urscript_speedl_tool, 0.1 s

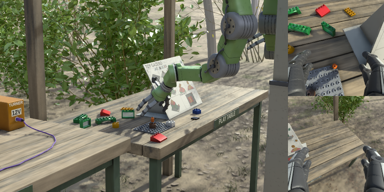R 630 246 2518, -43 58 69, 84 -1 53, 126, tips 18 -74 147, 18 74 147, -18 74 147, -18 -74 147. L 38 517 2105, -41 78 48, 76 0 65, 124, tips 18 71 146, 18 -69 147, -18 -69 147, -18 69 147. Base. Camera 585, 0 21 98, 100 0 0

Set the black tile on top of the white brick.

speedl(in_tool([0.000, 0.000, 0.000, 0.00, 0.00, 0.00]), a=5) # right
rq_move(0) # right
set_thumb([0.000, 0.000, 0.000]) # right
set_index([0.000, 0.000, 0.000]) # right
set_middle([0.000, 0.000, 0.000]) # right
set_ring([0.000, 0.000, 0.000]) # right
speedl(in_tool([-0.005, 0.100, -0.048, -0.38, -0.01, 0.48]), a=5) # left
rq_move(47) # left
set_thumb([0.000, -0.010, 0.001]) # left
set_index([0.000, 0.036, 0.002]) # left
set_middle([0.000, 0.028, 0.003]) # left
set_ring([0.000, -0.036, 0.002]) # left
set_base([0.000, 0.000, 0.00])
